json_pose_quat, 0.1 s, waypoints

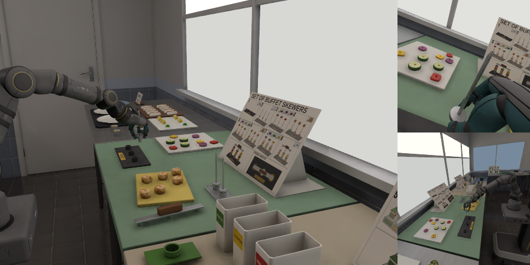R 557 324 109, 9 40 -91, 98 -19 2, 12, tips 13 22 104, 13 55 105, 5 38 52. Base. Camera 322 -1019 473, 33 91 -25, 94 -34 -1
{"arm": {"position": [0.557, 0.324, 0.109], "rotation": [0.128, -0.753, -0.623, -0.168], "gripper": 0.012, "thumb": [0.013, 0.022, 0.104], "index": [0.013, 0.055, 0.105], "middle": [0.005, 0.038, 0.052]}, "base": [0.000, 0.000, 0.000]}

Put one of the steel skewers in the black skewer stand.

{"arm": {"position": [0.541, 0.401, 0.089], "rotation": [0.132, -0.737, -0.642, -0.166], "gripper": 0.000, "thumb": [0.013, 0.030, 0.102], "index": [0.014, 0.047, 0.103], "middle": [0.005, 0.037, 0.053]}, "base": [0.000, -0.001, 0.001]}
